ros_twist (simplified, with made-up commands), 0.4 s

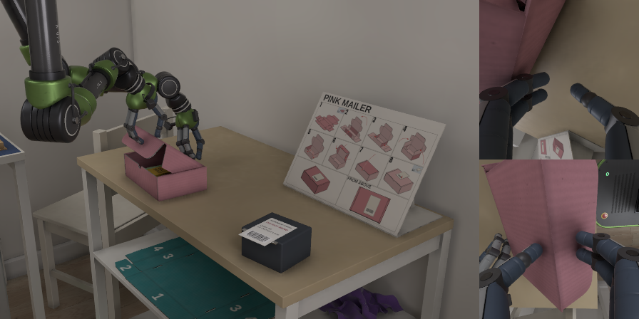R 398 -5 960, 11 -1 -99, -99 2 -11, 40, tips 0 -29 145, 12 28 146, -12 28 147. L 572 34 853, -7 -47 -88, 88 38 -27, 26, tips 0 22 146, 12 -20 146, -12 -21 147. Base. Camera -299 -1475 1481, 53 77 -35, 82 -57 0

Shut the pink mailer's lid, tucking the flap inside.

right_twist: {linear: {x: -0.007, y: 0.000, z: -0.040}, angular: {x: -0.03, y: -0.70, z: -0.02}}
right_gripper: {position: 0.040}
right_thumb: {thumb_x: 0.000, thumb_y: 0.000, thumb_z: 0.000}
right_index: {index_x: 0.000, index_y: 0.000, index_z: 0.000}
right_middle: {middle_x: 0.000, middle_y: 0.000, middle_z: 0.000}
left_twist: {linear: {x: 0.000, y: 0.000, z: 0.000}, angular: {x: 0.00, y: 0.00, z: 0.00}}
left_gripper: {position: 0.027}
left_thumb: {thumb_x: 0.000, thumb_y: 0.000, thumb_z: 0.000}
left_index: {index_x: 0.000, index_y: -0.005, index_z: 0.001}
left_middle: {middle_x: 0.000, middle_y: 0.000, middle_z: 0.000}
cmd_vel: {linear: {x: 0.000, y: 0.000}, angular: {z: 0.000}}
